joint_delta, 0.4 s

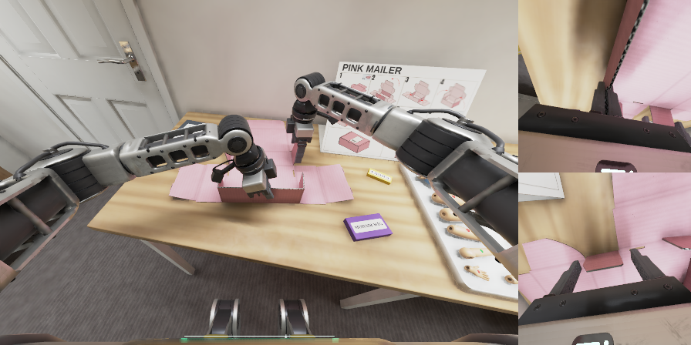R joints 75 17 -75 56 72 -91 -52, 572 -128 852, 0 0 -100, -100 1 0, 90. L joints 66 23 -78 104 73 -77 -14, 389 -27 852, 1 -35 -94, 100 -2 1, 3. Torso joints 377. Base. Head 0 49. Camera 117 1 1247, 66 0 -75, 0 -100 0

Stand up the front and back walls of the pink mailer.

R491553511621508467567500 L491496490488492505498497 T499 B500500500
